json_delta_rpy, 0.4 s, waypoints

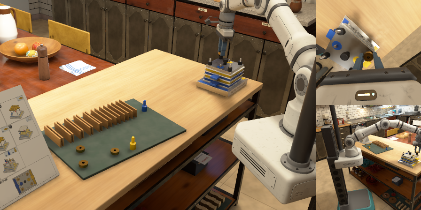R 777 -122 145, 0 1 -100, 97 -22 -1, 29. Base. Camera -692 854 775, 80 -36 -48, -38 -92 5

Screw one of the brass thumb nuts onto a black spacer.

{"arm": {"position": {"x": -0.3, "y": 0.1, "z": -1.7}, "rotation": {"roll": -0.9, "pitch": 1.0, "yaw": -51.4}, "grip": 0.00}, "base": {"forward": -0.3, "left": 0.0, "turn_left": 0.0}}
